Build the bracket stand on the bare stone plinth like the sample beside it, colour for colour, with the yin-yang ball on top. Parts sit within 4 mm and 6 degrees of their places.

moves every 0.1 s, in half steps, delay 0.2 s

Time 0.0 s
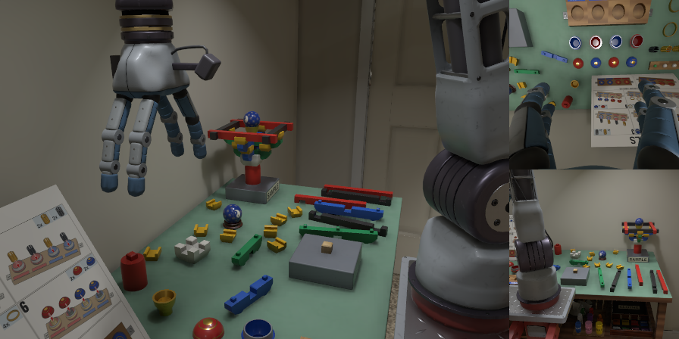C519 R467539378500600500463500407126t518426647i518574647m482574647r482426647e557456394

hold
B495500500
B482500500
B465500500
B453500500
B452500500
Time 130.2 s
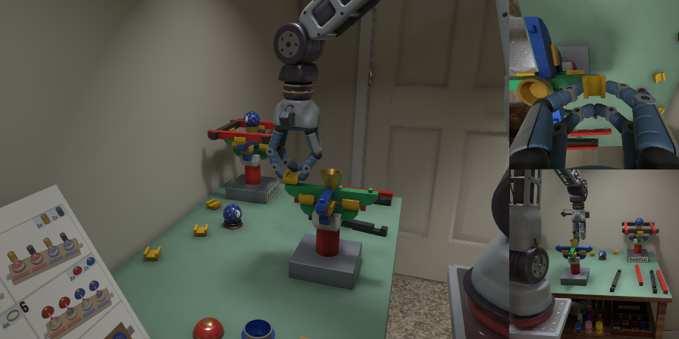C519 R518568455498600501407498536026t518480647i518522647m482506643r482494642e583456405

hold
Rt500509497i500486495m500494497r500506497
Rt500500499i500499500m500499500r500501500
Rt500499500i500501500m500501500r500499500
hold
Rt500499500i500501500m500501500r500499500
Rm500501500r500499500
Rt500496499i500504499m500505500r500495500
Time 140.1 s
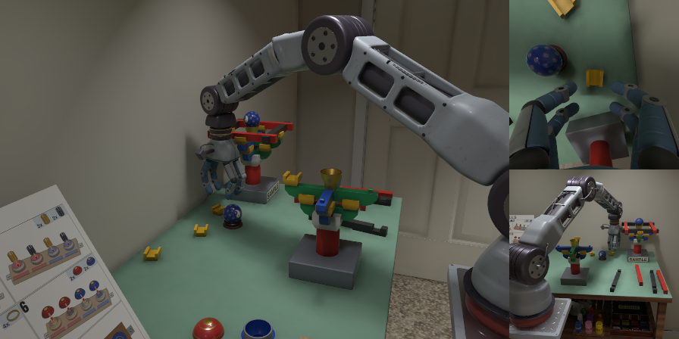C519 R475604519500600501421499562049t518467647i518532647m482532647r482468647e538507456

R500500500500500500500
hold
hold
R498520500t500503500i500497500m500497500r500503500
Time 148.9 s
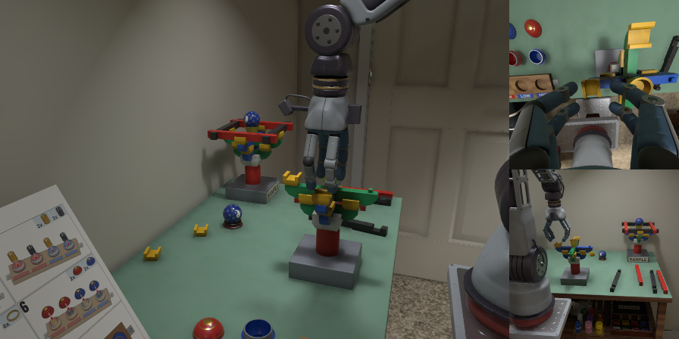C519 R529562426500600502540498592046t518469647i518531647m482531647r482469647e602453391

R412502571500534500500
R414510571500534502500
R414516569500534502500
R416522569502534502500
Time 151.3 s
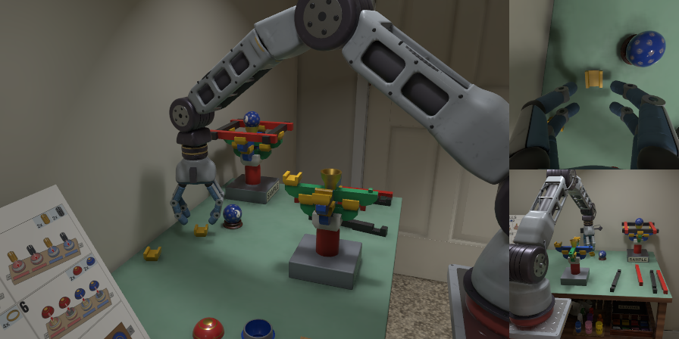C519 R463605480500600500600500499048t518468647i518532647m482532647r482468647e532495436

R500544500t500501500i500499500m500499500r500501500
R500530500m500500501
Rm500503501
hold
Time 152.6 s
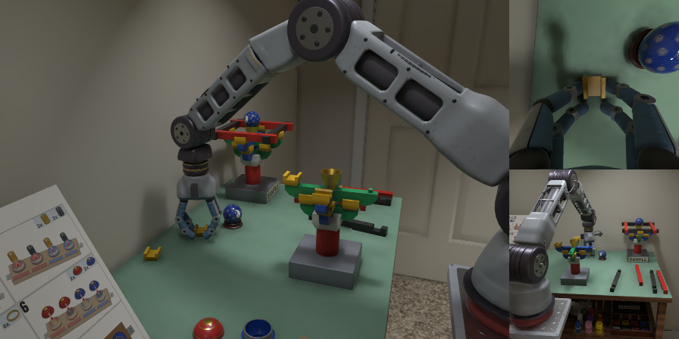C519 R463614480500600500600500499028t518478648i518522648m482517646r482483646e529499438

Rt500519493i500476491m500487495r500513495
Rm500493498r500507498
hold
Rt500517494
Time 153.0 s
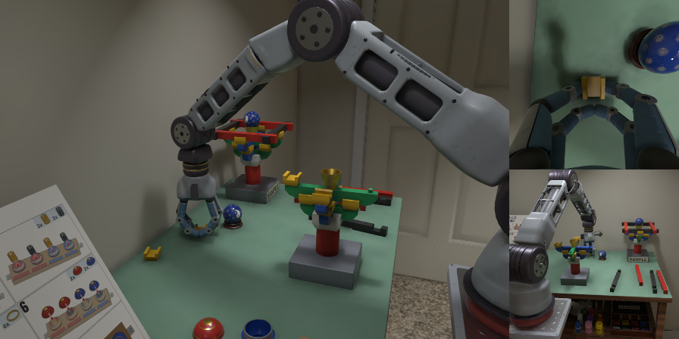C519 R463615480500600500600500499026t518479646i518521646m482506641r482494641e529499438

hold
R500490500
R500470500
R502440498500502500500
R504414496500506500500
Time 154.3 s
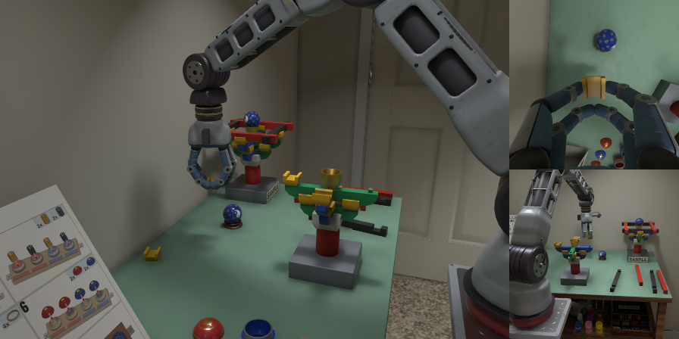C519 R474579474499600501600501490026t518479647i518521646m482506641r482494641e546477427

R590446453498508498500
R592450450500508498500
R594456450500510500500
R596462448500510500500
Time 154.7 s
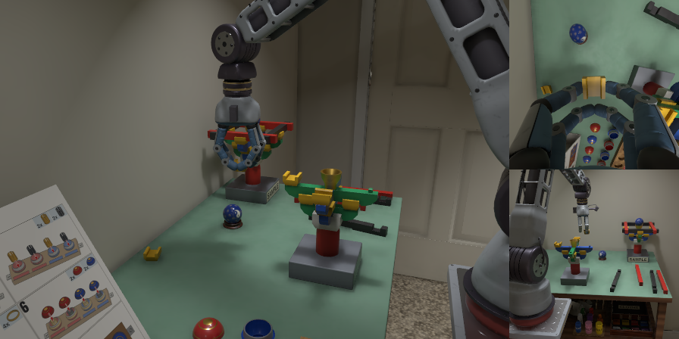C519 R491566465499600500599501483026t518479647i518521646m482506641r482494641e563464417

R598470448498508498500
R598474446498508498500
R598480446500508498500
R600484447500510500500
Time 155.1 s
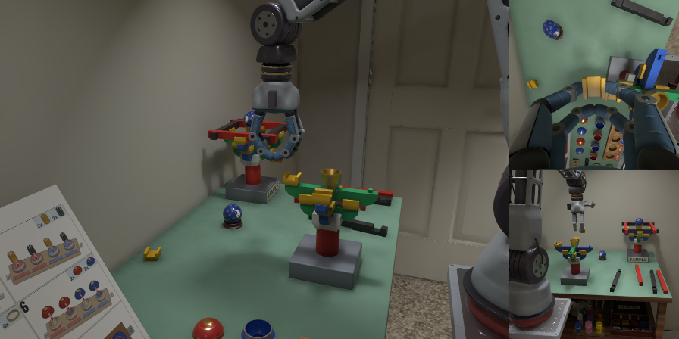C519 R510559455499600501597501477026t518479647i518521646m482506641r482494641e581456405

R602494447500510498500
R602500447498510498500
R598512446498508498500
R592526452500508500500
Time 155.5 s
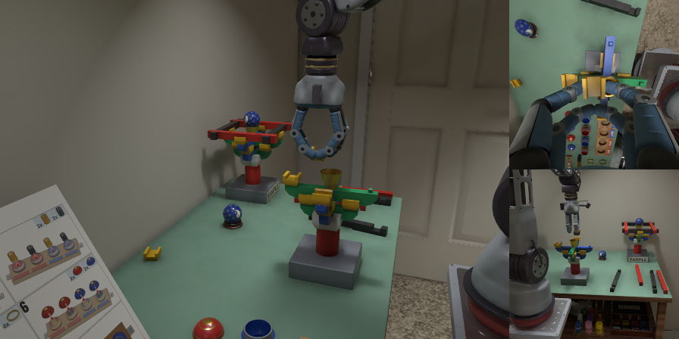C519 R531556444499600501596501471026t518479647i518521646m482506641r482494641e600453392

R573538460500506500500
R547542475500506498500
R521534490
hold
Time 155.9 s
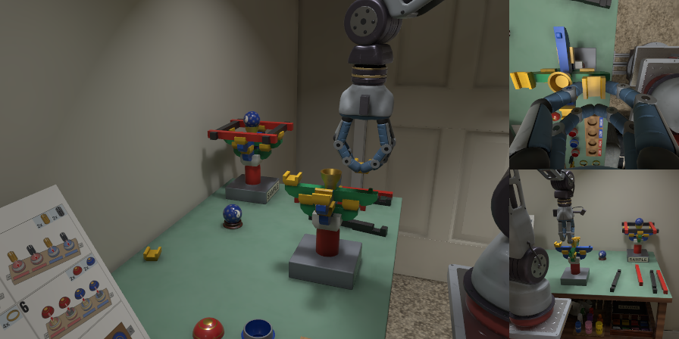C519 R549560434499600501594501466026t518479647i518521646m482506641r482494641e614454381

R500504500
hold
hold
hold
hold
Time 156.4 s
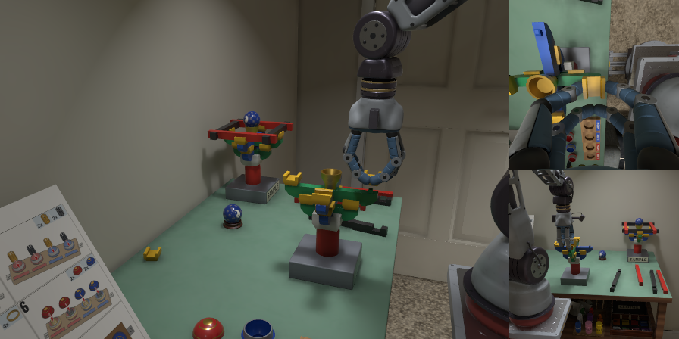C519 R551565433500600501593500464026t518479647i518521646m482506641r482494641e614454381

R500510500
R500520500
R500522500
R500518500
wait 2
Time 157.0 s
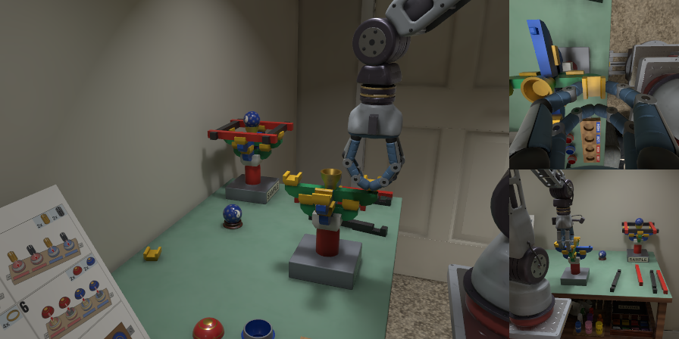C519 R551568433500600501593500464026t518479647i518521646m482506641r482494641e612453382

R500500500
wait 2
Rt500509497i500487496m500497499r500503499
Rt500499500i500499500m500499500r500501500
Ri500501500m500501500r500499500
hold
Rt500500499i500501500m500501500r500499500
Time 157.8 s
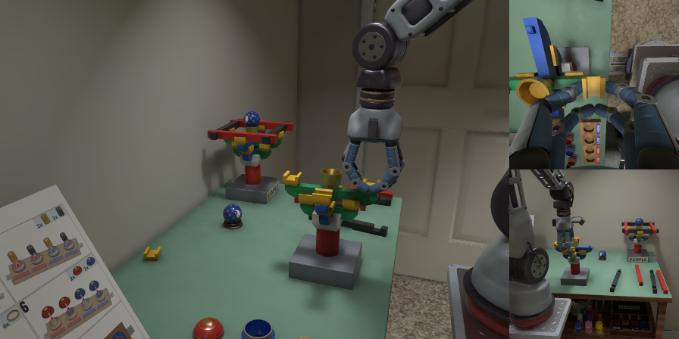C519 R551569433500600501593500464028t518478647i518522647m482507642r482493642e612453383

Rt500499500m500501500r500499500
Rt500495500i500504500m500505501r500495501
Rt500491500i500509499m500516503r500484503
Ri500508500m500518504r500482504
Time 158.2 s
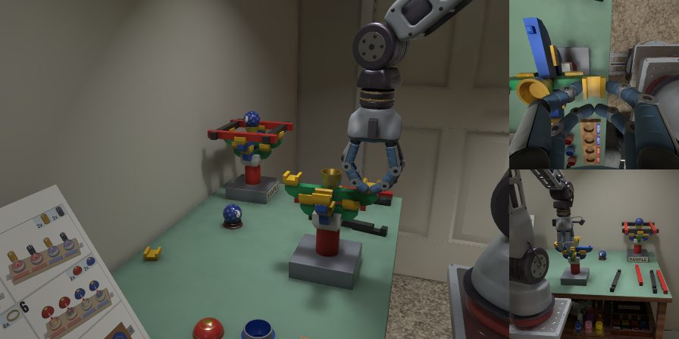C519 R551569433500600501593500464031t518477647i518524647m482508642r482492642e612453383

Rt500497500i500504500m500516504r500484504
Ri500499500m500510502r500490502
Ri500499500
Rm500503500r500497500
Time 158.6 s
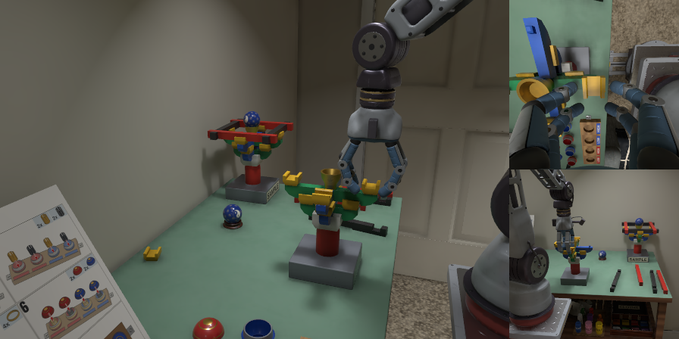C519 R551569433500600501593500464046t518469647i518531647m482524646r482476646e612453383

hold
hold
R500482500
R496462500500500502500t500502500i500498500m500499500r500501500
R479436504500498502500i500497500m500497500r500503500
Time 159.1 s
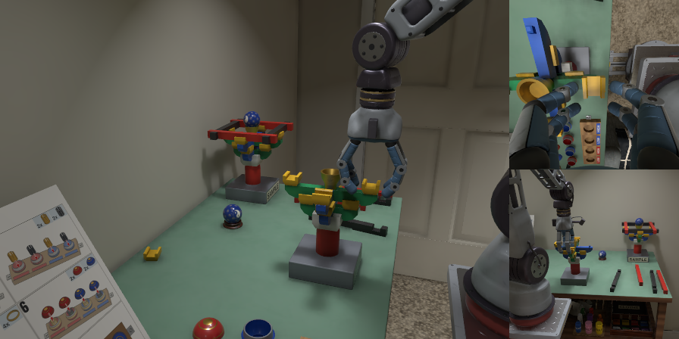C519 R551569433500600501593500464044t518470647i518530647m482530646r482470646e612453383

R455428507500494504500t500507498i500490498m500490498r500510498
R424440514500492504500t500501500i500499500m500499500r500500501
R400466517500492504500r500499500
R385494520500492504500t500498501i500503501
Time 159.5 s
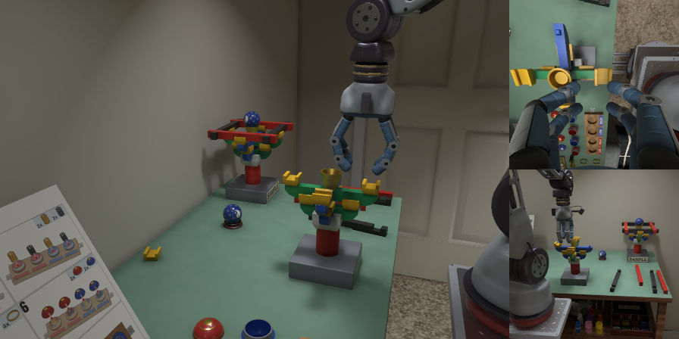C519 R545556434498600501594502467035t518474646i518525646m482525646r482475646e615454381

R383510519500492504500r500499500
R383522519499492506500
R385528520501492506500
R387534520501492506500
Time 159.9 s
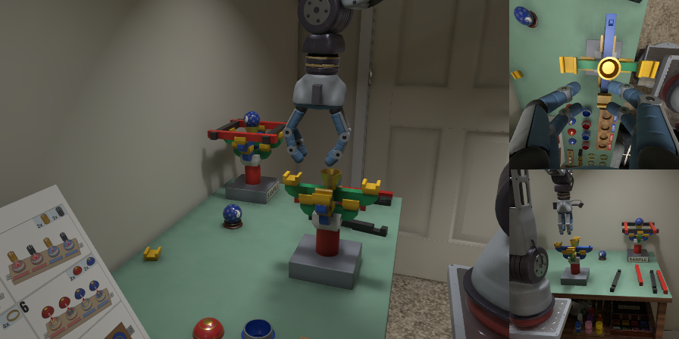C519 R523555438496600500596504472038t518473647i518527647m482527646r482473646e601453391

R389540520501492506500
R389544520499492506500
R391544518501492506500
R393548518501492506500
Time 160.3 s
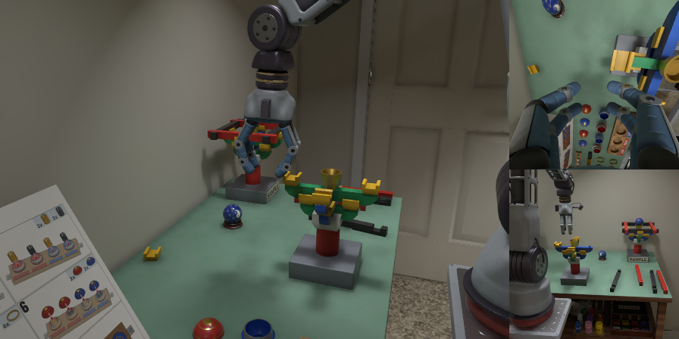C519 R500562442493600501597507477038t518473647i518527647m482528646r482473646e581456401

R395550519501492506500
R395556521501492506500
R396558517501492506500
R398560517501492506500
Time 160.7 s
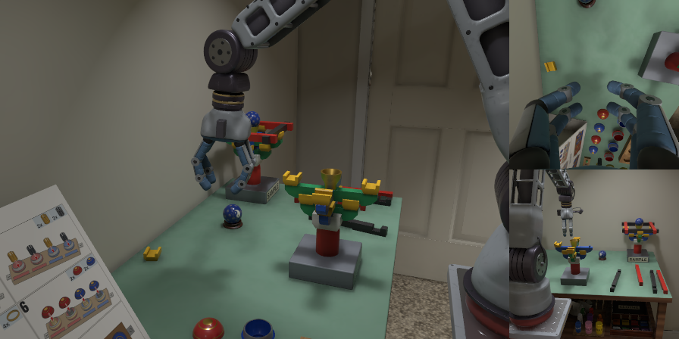C519 R479572445490599500598510483038t518473647i518527647m482528646r482473646e562463409

R402562517501492506500
R404566518501492506500
R406570516501492506500
R414576515501492506500
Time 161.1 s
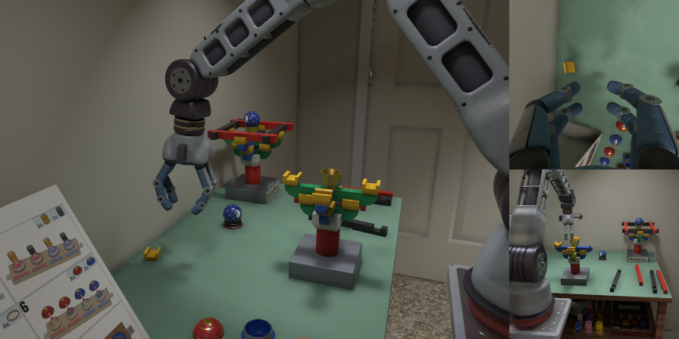C519 R458584449487599501598513489038t518473647i518527647m482528646r482473646e544474415

R424578514501492506500
R449570510502494504500
R471554505
R490528501502498502500
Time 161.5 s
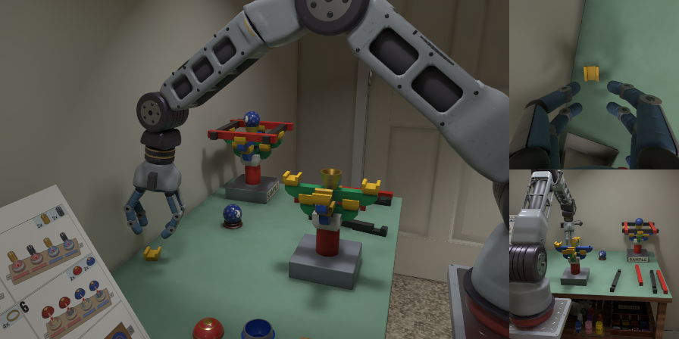C519 R441599452483599500598516494038t518473647i518527647m482528646r482473646e529489420

hold
hold
hold
hold
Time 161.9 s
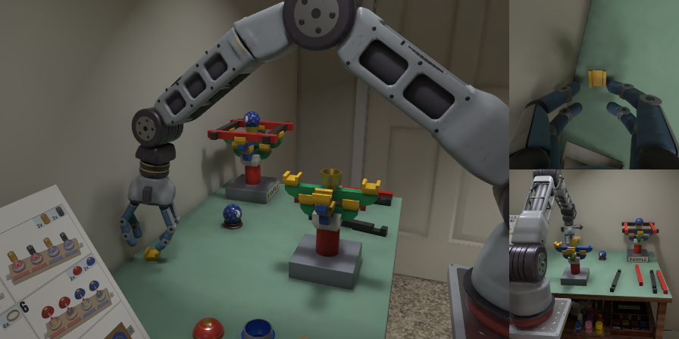C519 R439605452483598501598517496038t518473647i518527647m482528646r482473646e525494421

R500520500t500501500m500499500
R500540500
R500554500
R500546500
R500530500
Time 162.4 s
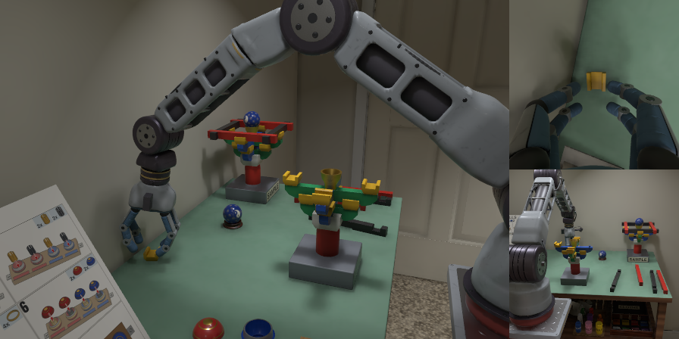C519 R439609452483598501598517496038t518473647i518527647m482527646r482473646e524496422

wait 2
Rt500502500i500498500m500499500r500501500
Rt500505500i500495500m500495500r500505500
Rt500508500i500491500m500492500r500508500
Rt500510500i500489500m500490500r500511500
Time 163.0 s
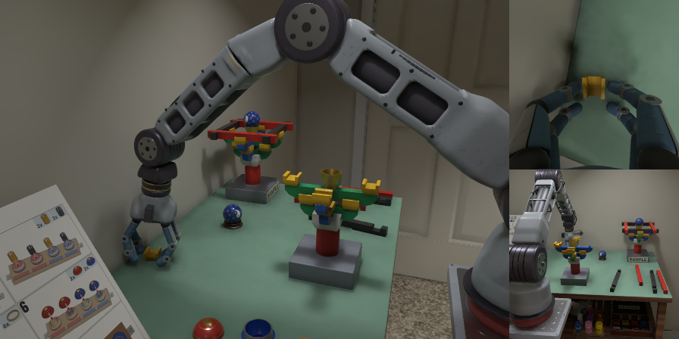C519 R439614452482598501598518496037t518474647i518527647m482527646r482473646e522499423

Rt500501500i500498500m500495500r500505500
Rt500506497i500490496m500494497r500506497
Rt500512494i500481492m500488494r500512494
Rt500517493i500476490m500483492r500517492
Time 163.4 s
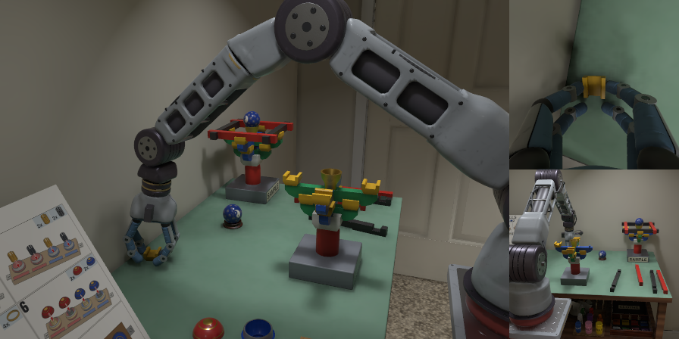C519 R439614452482598501598518496029t518479648i518523648m482518646r482482646e522499423

Rt500516494r500513494
Rt500517494i500475490m500491497r500509497
Rr500506498
hold
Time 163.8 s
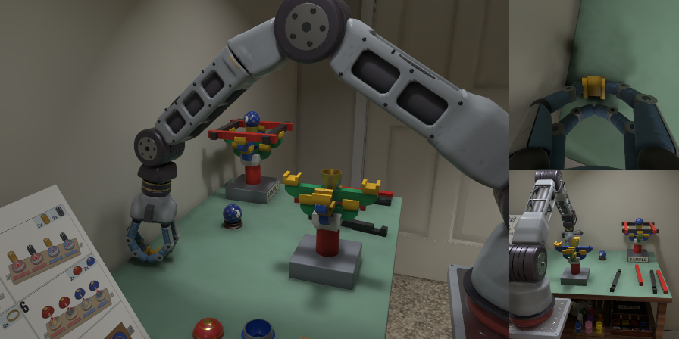C519 R439614452483598501598518496027t518479646i518522647m482506641r482493641e522499423

hold
R500480500
R502456500
R508422501500496500500
R518408502500490500500
R544404505502480498500
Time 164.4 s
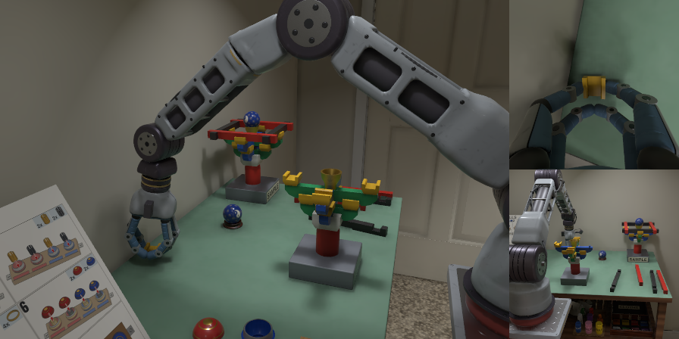C519 R439610452482598501598518496026t518480646i518522646m482506641r482494641e523497422

R570416506502472496500
R588424508502468496500
R594430508500468496500
R598436509500466496500
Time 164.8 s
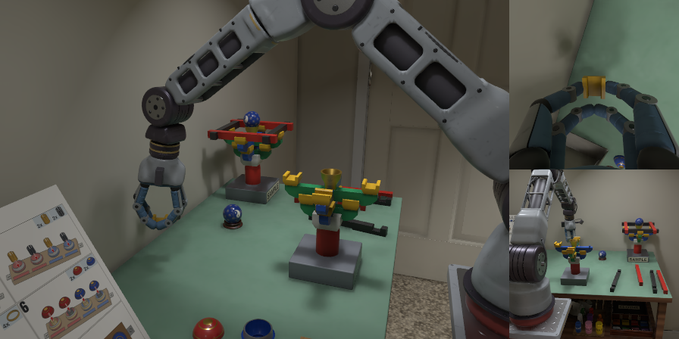C519 R447593453483599500598517508026t518480646i518522646m482506641r482494641e533485420

R602438509500466496500
R602442509502466496500
R602444509500468496500
R604446509500466496500
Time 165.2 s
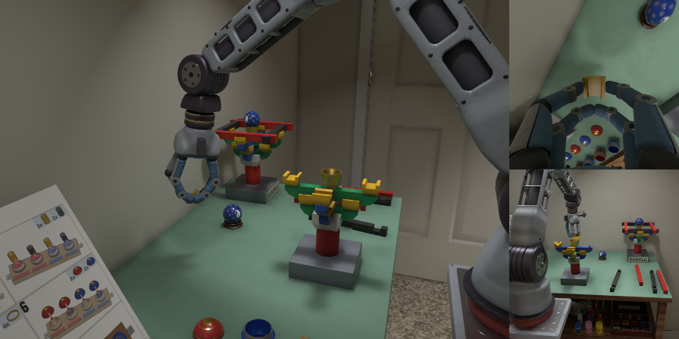C519 R467579454485599497594515531026t518480646i518522646m482506641r482494641e549472418

R606448510500466498500
R606450508500466498500
R606454510500468498500
R608456510500466496500
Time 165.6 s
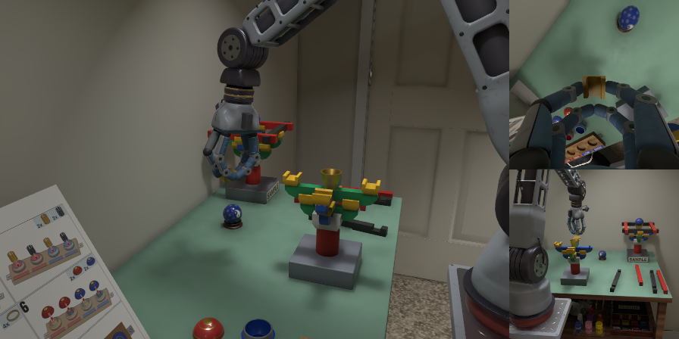C519 R487568456487599495585513552026t518480646i518522646m482506641r482494641e566462414

R610460510500466496500
R612464508500466498500
R612468510500468498500
R614476510498466498500
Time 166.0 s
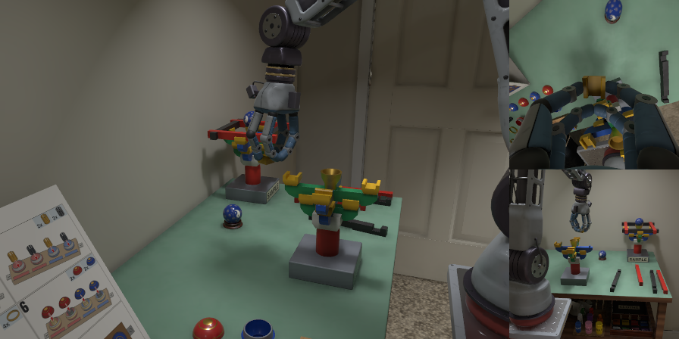C519 R509560458490599493571512570026t518480646i518522646m482506641r482494641e581457408

R614490510498466498500
R608514510498466500500
R594536508500470498500
R560546505500476498500
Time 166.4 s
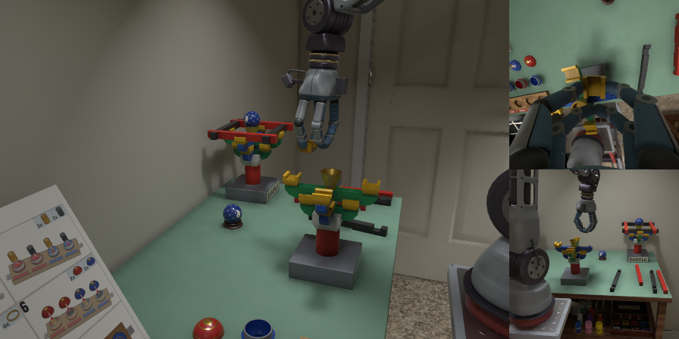C519 R529555459492599490555512583026t518480646i518522646m482506641r482494641e593454401

R530544503500482498500
R508530501
hold
hold
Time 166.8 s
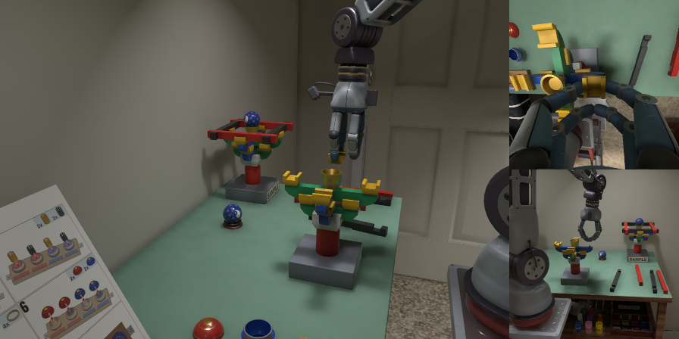C519 R546563460494599489537513592026t518480646i518522646m482506641r482494641e596453400

R500500502500500500500
hold
R500500500
R498504500
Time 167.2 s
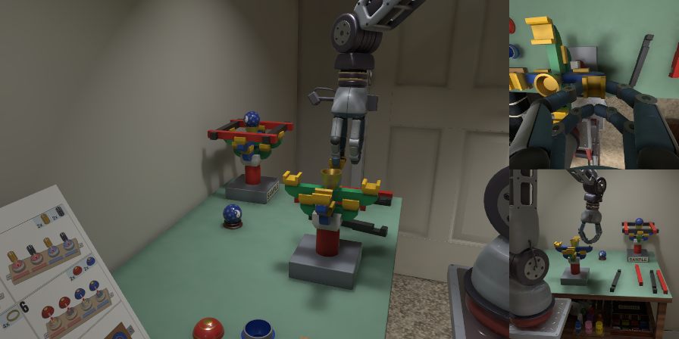C519 R546564461495599488536513592026t518480646i518522646m482506641r482494641e595454401

R498516500
R500524500
R500522500
R500514500
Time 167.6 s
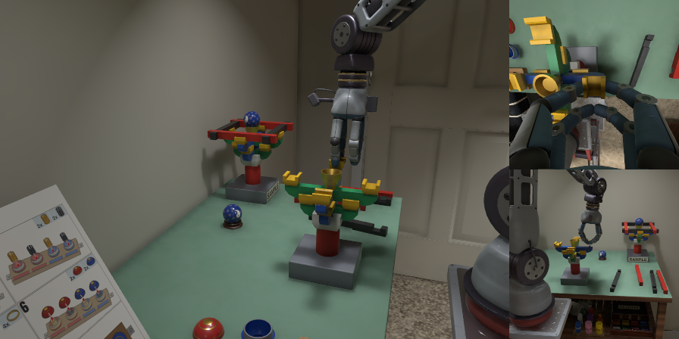C519 R546565461495599488536513592026t518480646i518522646m482506641r482494641e595454402

hold
R500502500
hold
hold
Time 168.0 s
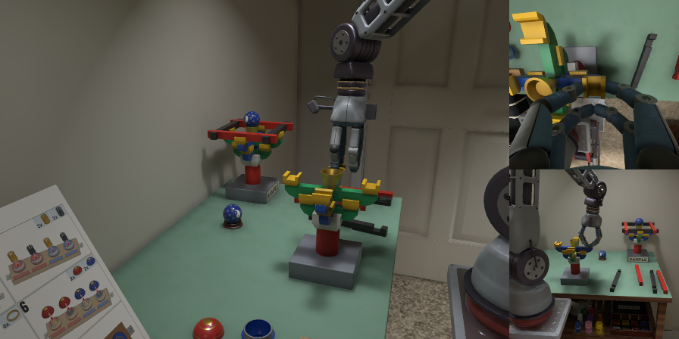C519 R546569461495599488536513592026t518480646i518522646m482506641r482494641e594454404

R502500498
hold
R502500498
hold
hold
